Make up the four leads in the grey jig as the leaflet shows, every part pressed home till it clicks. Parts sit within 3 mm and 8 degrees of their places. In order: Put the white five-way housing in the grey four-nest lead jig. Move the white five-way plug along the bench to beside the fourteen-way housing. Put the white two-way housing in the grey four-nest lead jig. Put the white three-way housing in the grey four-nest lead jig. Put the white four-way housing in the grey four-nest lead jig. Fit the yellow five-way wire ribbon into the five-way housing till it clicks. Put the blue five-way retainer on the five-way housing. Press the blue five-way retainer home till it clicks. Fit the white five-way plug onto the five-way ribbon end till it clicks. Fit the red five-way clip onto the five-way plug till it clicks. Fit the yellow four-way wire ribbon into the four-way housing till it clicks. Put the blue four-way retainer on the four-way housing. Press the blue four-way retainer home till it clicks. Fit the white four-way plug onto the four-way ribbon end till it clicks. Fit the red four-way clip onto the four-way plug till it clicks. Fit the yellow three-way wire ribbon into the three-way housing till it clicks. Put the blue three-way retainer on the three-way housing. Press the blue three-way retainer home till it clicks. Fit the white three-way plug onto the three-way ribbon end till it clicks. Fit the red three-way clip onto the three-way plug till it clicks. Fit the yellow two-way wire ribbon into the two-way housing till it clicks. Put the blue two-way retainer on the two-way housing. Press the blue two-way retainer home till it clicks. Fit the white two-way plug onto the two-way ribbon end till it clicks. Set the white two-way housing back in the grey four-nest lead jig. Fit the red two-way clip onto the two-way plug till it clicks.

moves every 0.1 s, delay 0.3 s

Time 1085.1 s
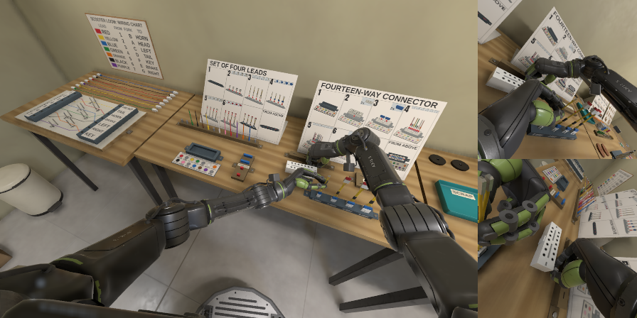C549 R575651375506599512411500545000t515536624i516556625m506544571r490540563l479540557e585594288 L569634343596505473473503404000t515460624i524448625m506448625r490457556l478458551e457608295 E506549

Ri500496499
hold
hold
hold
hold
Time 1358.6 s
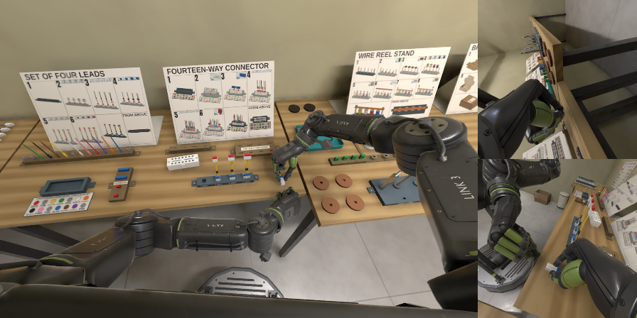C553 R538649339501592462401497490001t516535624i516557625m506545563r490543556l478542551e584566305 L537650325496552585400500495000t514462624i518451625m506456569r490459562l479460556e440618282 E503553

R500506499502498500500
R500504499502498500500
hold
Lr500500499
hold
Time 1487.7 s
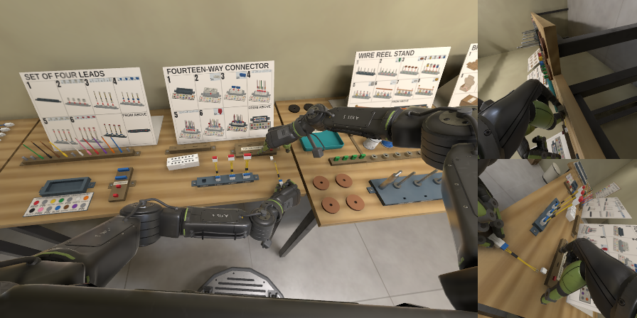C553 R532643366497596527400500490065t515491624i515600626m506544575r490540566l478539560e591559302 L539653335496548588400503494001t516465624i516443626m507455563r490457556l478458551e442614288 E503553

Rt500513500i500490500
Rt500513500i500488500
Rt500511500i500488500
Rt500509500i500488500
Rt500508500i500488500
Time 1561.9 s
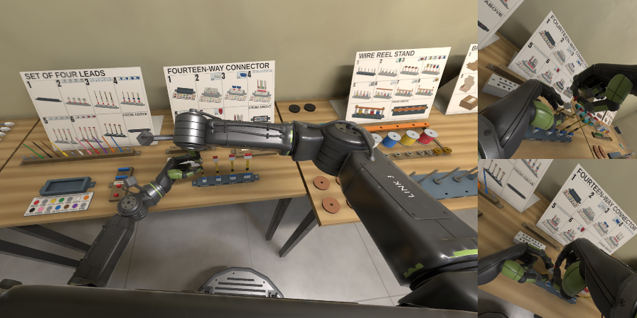C553 R468618341497600496487504599000t518537606i520554608m506544565r490542558l478541553e550572309 L467629341597507523523501403014t515468624i523438625m506439625r490460566l479461560e413624232 E503553

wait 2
R502499499503503501500 L501499499
R503499499506505503500
R503499498507505503500t501502500i500496498m500500501r500500501
R503498499506504502500 L502499499
hold
R501499499
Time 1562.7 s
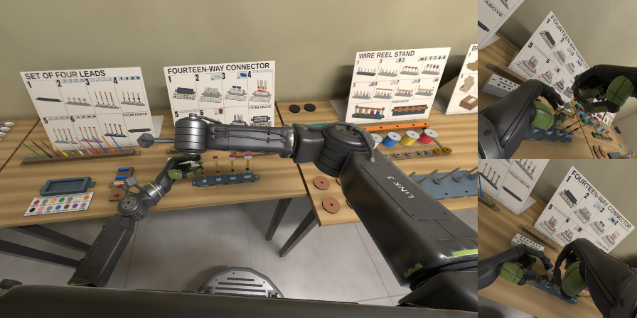C553 R469618341495600502491498600000t518537606i519554608m506544565r490542558l478541553e551573309 L467629341597506523523501403014t515468624i523438625m506439625r490460566l479461560e413624232 E503553

hold
hold
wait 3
R501499500497497501500 L500499499500501499500
R501499500495495502500 L500499498
R502499501495495502500
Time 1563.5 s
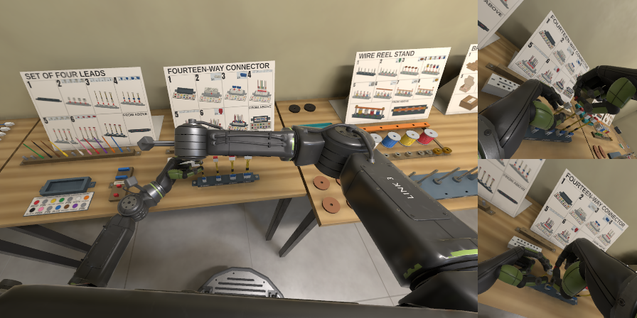C553 R469618341494600506494494600000t518536607i519553608m506544566r490542559l478541553e551573309 L467629341597506523523501403014t515468624i523438625m506439625r490460566l479461560e413624232 E503553

R501499500496495501500
R501499499497497501500
R501498499
hold
hold
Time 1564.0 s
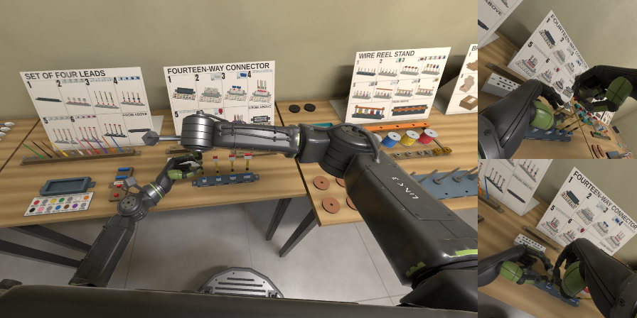C553 R469618341492600497486501599000t518536607i519553608m506544566r490542559l478541553e554574309 L467629341597506522522500402014t515468624i523438625m506439625r490460566l479461560e413624232 E503553

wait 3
R501499499501499499500
R501499498501498499500
L501498499501499501500
R501499499
hold
hold
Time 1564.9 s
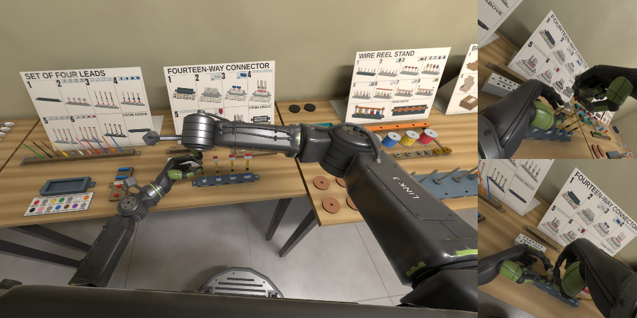C553 R469618341492600497484501599000t518536607i519553608m506544566r490542559l478541553e554573309 L467629341597506522522500402014t515468624i523438625m506439625r490460566l479461560e413624232 E503553

hold
hold
hold
L502499499
hold
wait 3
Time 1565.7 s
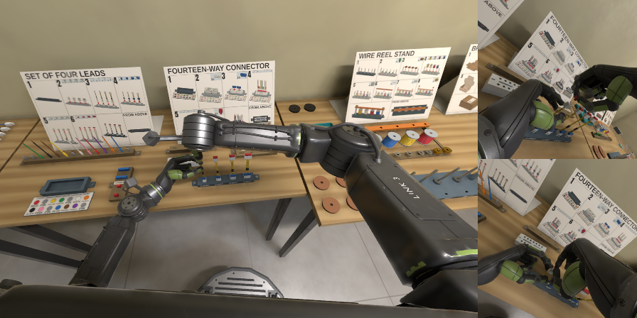C553 R469618341492600497484501599000t518536607i519553608m506544566r490542559l478541553e554573309 L467629341597506523523501403014t515468624i523438625m506439625r490460566l479461560e414624232 E503553

hold
hold
R500498499t500503499
L500498500499501500500
R501498499499501500500
L500499499500500500500
R501499499500500500500
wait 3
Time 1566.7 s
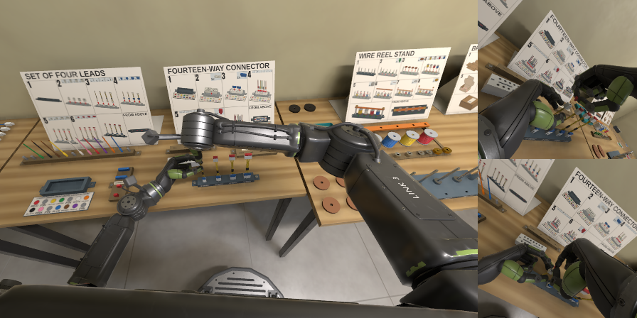C553 R469618341492600496485502599000t518536607i519553608m506544566r490542559l478541553e554573309 L467629341597506522522501402014t515468624i523438625m506439625r490460566l479461560e413624232 E503553

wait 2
R501499499501501500500 Lt500495500i500505500m500505500
R501500499502501500500
Lt500495500i500505500m500505500
Lt500495500i500505500m500505500
Lt500495500i500505500m500505500
Lt500495500i500505500m500505500
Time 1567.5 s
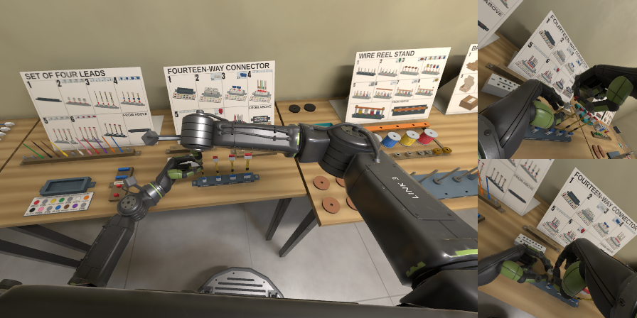C553 R469618341492600498485501599000t518536607i519553608m506544566r490542559l478541553e554574309 L467629341597506522522501403007t515464625i524442626m506442625r490460566l479461560e413624232 E503553

L501497500t500495498i500502499m500502498
L501495500t501490496i499504498m500504497r500500498l500500498
L501494500t501485494i498506497m499506496r500500497l501500497
L501495499
Li498507497m499507497r500500497l501499497
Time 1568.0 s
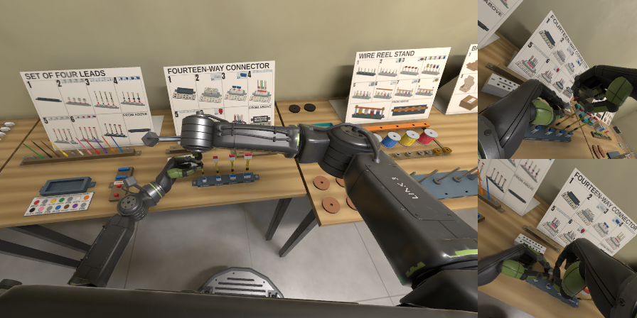C553 R469618341492600498485501599000t518536607i519553608m506544566r490542559l478541553e554574309 L467628341597506522522501402000t515460625i524447626m506447625r490460566l479461560e412624233 E503553

Lr500500497
Lr500500497l500500498
Lt502486495r500500497l500500498
hold
Lr500499497l500499498
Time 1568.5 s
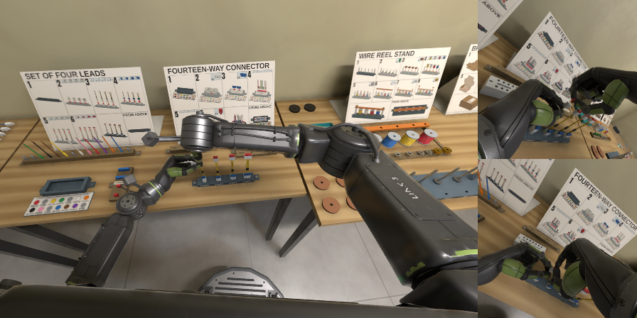C553 R469618341492600498485501599000t518536607i519553608m506544566r490542559l478541553e554574309 L467627341597506522522501402000t515459624i523447625m506447625r490460561l479460555e412623233 E503553

hold
hold
Lr499499499l500499498
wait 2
R501500499499499500500 Lr500498499
R501501499498497500500
R502501500497497500500t499503498
R501500500497498500500
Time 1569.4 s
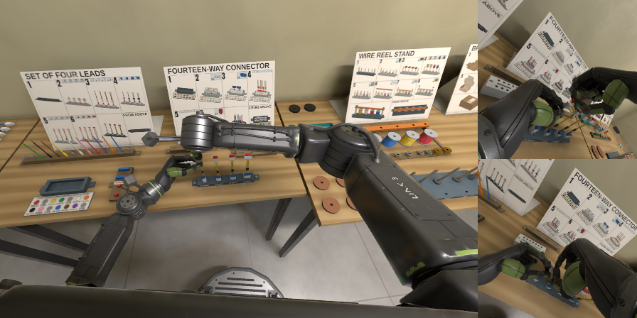C553 R469618341492600498485501599000t518536607i519553608m506544566r490542559l478541553e554574309 L467627341597506522522501402000t515459624i523447625m506447625r490459556l478458551e412623233 E503553

hold
R501499499500499500500
hold
hold
hold
